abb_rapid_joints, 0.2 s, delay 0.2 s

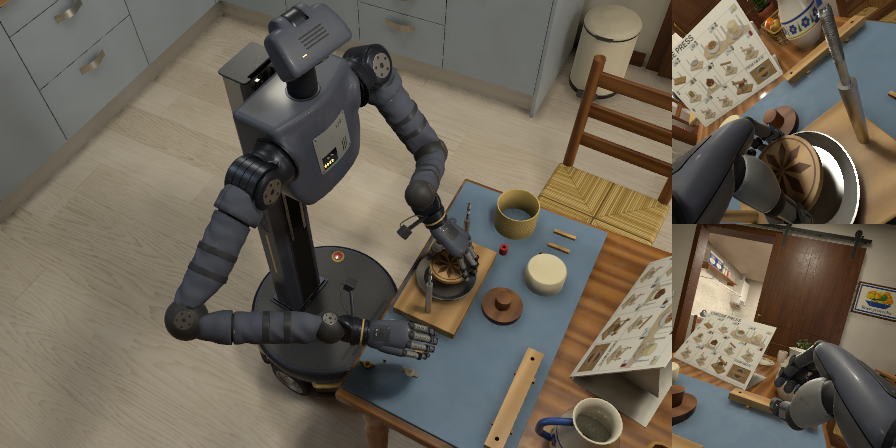R joints 1 66 -27 119 141 10 -60, 522 -228 944, 54 54 -65, 75 4 66, 13, tips 15 33 124, 22 61 125, 4 61 125, -12 62 122, -28 64 109. L joints 28 13 -54 119 2 -101 57, 450 8 865, 1 -5 -100, -100 0 -1, 96, tips 15 9 124, 21 -103 125, 4 -102 125, -13 -98 122, -27 -93 108. Torso joints 693. Base. Camera 843 -858 2295, -40 46 -79, 81 57 -8
T_ROB_R: MoveAbsJ [1.3,65.6,-26.5,118.9,140.7,10.4,-60.3], vmax, fine, tool0;
T_ROB_R: g_MoveTo 13.0;
T_ROB_R: Set_thumb [15.3,32.7,124.3];
T_ROB_R: Set_index [21.5,60.5,125.3];
T_ROB_R: Set_middle [4.3,61.0,124.9];
T_ROB_R: Set_ring [-12.3,61.7,122.1];
T_ROB_R: Set_little [-27.7,63.7,109.5];
T_ROB_L: MoveAbsJ [28.1,13.1,-53.5,118.9,1.6,-100.9,56.6], vmax, fine, tool0;
T_ROB_L: g_MoveTo 96.0;
T_ROB_L: Set_thumb [15.1,9.5,123.8];
T_ROB_L: Set_index [21.4,-102.6,125.3];
T_ROB_L: Set_middle [3.7,-102.3,125.0];
T_ROB_L: Set_ring [-12.7,-98.4,122.0];
T_ROB_L: Set_little [-26.8,-92.9,107.7];
Set_torso [692.9];
Set_base [0.0,0.0,0.0];

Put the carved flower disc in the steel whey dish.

T_ROB_R: MoveAbsJ [1.2,65.5,-26.4,119.0,140.6,10.4,-60.4], vmax, fine, tool0;
T_ROB_R: Set_thumb [15.2,32.8,124.4];
T_ROB_R: Set_index [21.5,60.7,125.4];
T_ROB_R: Set_middle [3.8,60.5,124.8];
T_ROB_L: MoveAbsJ [26.0,13.4,-54.9,118.3,0.1,-99.0,57.6], vmax, fine, tool0;
T_ROB_L: g_MoveTo 82.0;
T_ROB_L: Set_thumb [13.9,-25.8,126.9];
T_ROB_L: Set_index [19.4,-85.6,128.3];
T_ROB_L: Set_middle [4.5,-87.0,125.0];
T_ROB_L: Set_ring [-12.5,-93.9,122.5];
T_ROB_L: Set_little [-28.0,-96.3,106.2];
